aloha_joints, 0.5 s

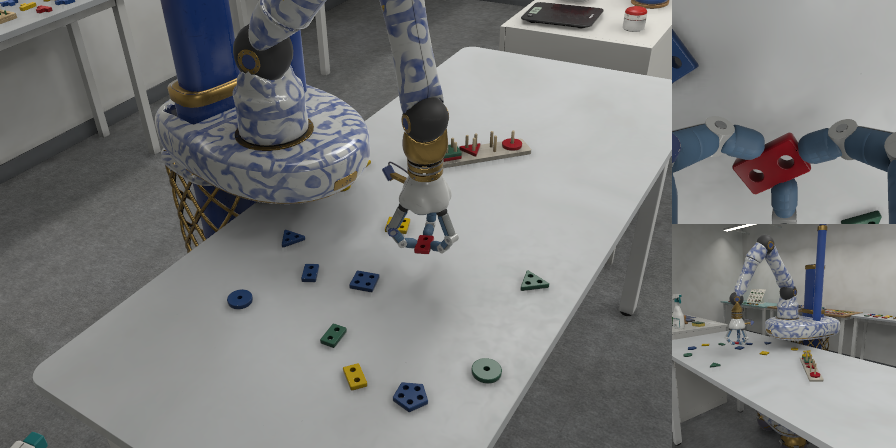R joints -23 37 -19 124 28 23 -78, 432 41 61, 0 0 -100, 51 86 0, 27, tips 0 -23 132, 17 9 130, -19 11 131. Torso joints 537. Base. Camera 1133 -716 833, -64 51 -57, 66 75 -7
[-0.397, 0.645, -0.327, 2.159, 0.494, 0.407, -1.359, 0.19, 0.000, -0.023, 0.132, 0.017, 0.009, 0.130, -0.019, 0.011, 0.131, 0.537, 0.000, 0.000, 0.000]

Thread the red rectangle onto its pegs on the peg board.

[-0.716, 0.614, -0.289, 2.222, 0.470, 0.363, -1.140, 0.08, 0.000, -0.018, 0.129, 0.015, 0.009, 0.129, -0.015, 0.006, 0.128, 0.537, 0.000, 0.000, 0.000]
